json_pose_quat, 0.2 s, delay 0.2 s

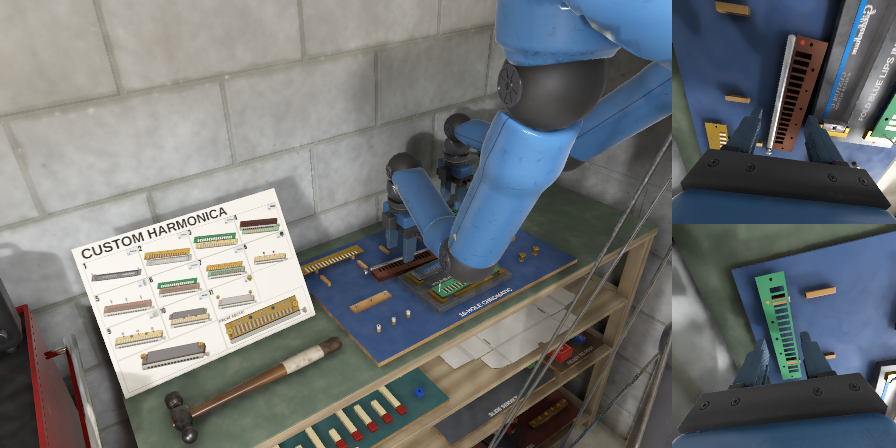R 640 -204 61, 0 0 -100, -100 1 0, 46. L 526 75 62, 4 0 -100, -100 5 -4, 60. Base. Camera -287 726 757, 74 -43 -51, -53 -85 -5
{"right": {"position": [0.640, -0.204, 0.061], "rotation": [0.002, -0.705, 0.709, 0.001], "gripper": 0.046}, "left": {"position": [0.526, 0.075, 0.062], "rotation": [0.012, -0.689, 0.725, -0.015], "gripper": 0.060}, "base": [0.000, 0.000, 0.000]}

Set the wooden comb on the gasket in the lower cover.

{"left": {"position": [0.524, 0.087, 0.055], "rotation": [0.012, -0.684, 0.729, -0.014], "gripper": 0.055}}
